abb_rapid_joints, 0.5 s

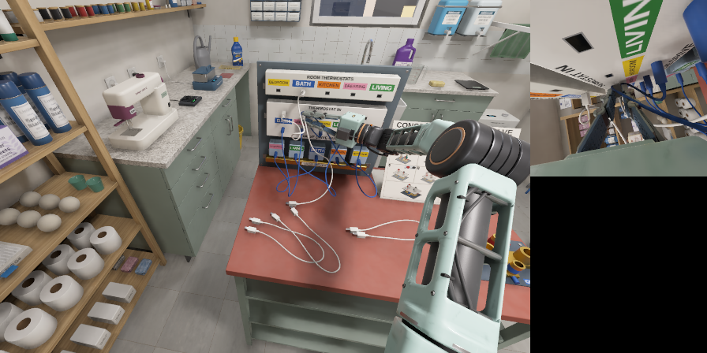R joints 23 55 20 70 86 67 -34, 764 119 287, 46 89 0, -1 0 -100, 16. Torso joints 370. Base. Camera 0 148 636, 76 13 -64, 17 -99 0
MoveAbsJ [22.9,55.3,19.8,69.8,85.6,67.5,-34.3], vmax, fine, tool0;
g_MoveTo 16.0;
Set_torso [369.9];
Set_base [0.0,0.0,0.0];

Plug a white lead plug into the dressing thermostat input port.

MoveAbsJ [23.0,53.0,21.6,75.7,92.2,60.6,-40.4], vmax, fine, tool0;
g_MoveTo 0.2;
